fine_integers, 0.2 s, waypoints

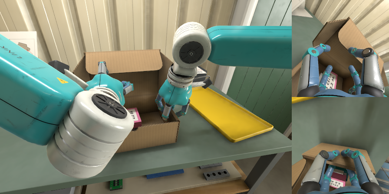R 477 -151 57, 27 2 -96, -73 66 -19, 13, tips 0 -12 123, 11 0 123, 0 14 123, -13 0 121. L 493 20 158, 98 1 -19, 19 1 98, 61, tips 0 34 122, 41 0 123, 0 -40 123, -41 0 123. Base. Head -11 30. Camera 165 -18 306, 85 -17 -50, -19 -98 0
47694,-15059,5744,-12004,26211,-1336,1285,0,-1182,12333,1129,0,12256,0,1442,12281,-1337,0,12141,49280,1971,15771,13363,13667,11082,6140,0,3444,12217,4091,0,12328,0,-4036,12319,-4087,0,12332,0,0,0,-1928,5222

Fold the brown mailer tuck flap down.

47639,-15056,5780,-12001,26244,-1349,1709,0,-1482,12333,1429,0,12256,0,1742,12281,-1537,0,12141,46881,4110,17282,13609,15416,10036,6616,0,3844,12317,4194,0,12329,0,-4132,12320,-4217,0,12331,12,0,-5,-1926,5221
